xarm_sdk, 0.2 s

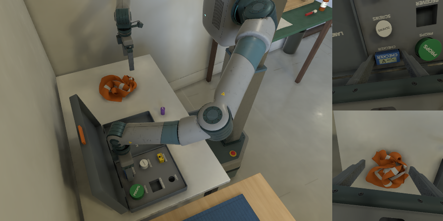R 501 -193 168, 0 0 -100, -1 100 0, 128. L 660 380 38, -1 0 -100, -6 100 0, 79. Base. Camera 680 922 1005, -22 -63 -75, -94 33 1
right.set_servo_cartesian([501.3, -192.7, 167.7, -179.8, 0.1, -179.5])
right.set_gripper_position(850)
left.set_servo_cartesian([659.9, 380.1, 38.4, 179.9, -0.3, -176.8])
left.set_gripper_position(524)
base.move(0.0, 0.0, 0.0)

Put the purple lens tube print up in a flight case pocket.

right.set_servo_cartesian([501.4, -192.8, 167.7, -179.9, 0.1, -179.5])
left.set_servo_cartesian([657.8, 377.4, 66.1, 179.9, -0.3, -176.8])
base.move(-0.1, -0.1, 0.0)
